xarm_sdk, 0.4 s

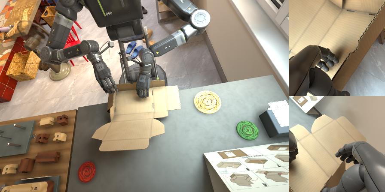R 463 -72 150, 30 11 -95, 89 31 32, 76, tips 17 3 125, 21 94 126, 4 94 126, -13 95 122, -27 95 107. L 443 73 21, -8 4 -100, -87 48 9, 67, tips 15 -5 125, 21 -87 125, 4 -87 125, -13 -81 122, -28 -83 109. Base. Camera 920 167 802, -48 -11 -87, 10 98 -17
right.set_servo_cartesian([462.8, -72.4, 150.2, 161.2, -0.1, 109.4])
right.set_gripper_position(677)
right.move_thumb(17.2, 2.8, 124.6)
right.move_index(21.2, 94.3, 125.6)
right.move_middle(3.8, 94.2, 125.6)
right.move_ring(-12.5, 94.7, 121.8)
right.move_little(-27.5, 94.7, 107.2)
left.set_servo_cartesian([442.9, 72.6, 20.6, 174.9, 0.0, -118.7])
left.set_gripper_position(595)
left.move_thumb(14.9, -4.9, 124.8)
left.move_index(20.7, -87.1, 125.1)
left.move_middle(3.6, -87.1, 124.8)
left.move_ring(-12.5, -80.7, 121.6)
left.move_little(-27.8, -82.7, 109.2)
base.move(0.0, 0.0, 0.0)

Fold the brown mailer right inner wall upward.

right.set_servo_cartesian([439.2, -72.6, 153.5, 164.8, 0.0, 108.4])
right.set_gripper_position(710)
right.move_thumb(15.7, -0.4, 124.6)
right.move_index(21.1, 94.4, 125.6)
right.move_middle(3.9, 94.4, 125.6)
right.move_ring(-12.4, 94.0, 121.7)
right.move_little(-27.4, 96.0, 107.1)
left.set_servo_cartesian([439.7, 73.7, 13.9, 173.4, -0.1, -118.8])
left.set_gripper_position(582)
left.move_thumb(14.8, -6.0, 124.9)
left.move_index(20.8, -86.0, 125.3)
left.move_middle(3.6, -86.3, 124.8)
left.move_ring(-12.5, -80.5, 121.6)
base.move(0.1, 0.0, 0.0)
